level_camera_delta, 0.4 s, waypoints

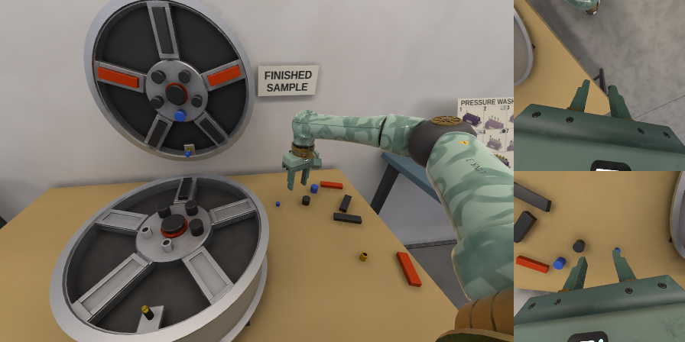R 139 413 533, 0 100 0, -88 0 -48, 47. L -504 259 -77, 0 100 0, -67 0 -74, 35. Base. Head -32 34. Camera 528, 0 56 83, 100 0 0

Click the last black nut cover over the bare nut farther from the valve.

R551558526500500500500 L500500500 B500500500
